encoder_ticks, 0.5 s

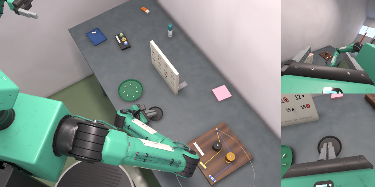R joints 16 50 -68 117 -17 -95 -67, 433 -339 27, 58 -54 -61, -68 -73 -1, 4. L joints 61 38 -30 108 -51 63 -31, 518 80 618, -14 -99 -7, -99 14 8, 110. Torso joints 813. Camera -150 -556 1353, 45 20 -87, 26 -96 -9
2225,2616,1269,3376,1859,970,1282,4,2742,2476,1704,3273,1469,2770,1693,110,813

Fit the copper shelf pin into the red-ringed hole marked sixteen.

2291,2611,1305,3356,1886,959,1226,0,2742,2476,1704,3273,1469,2770,1693,110,813
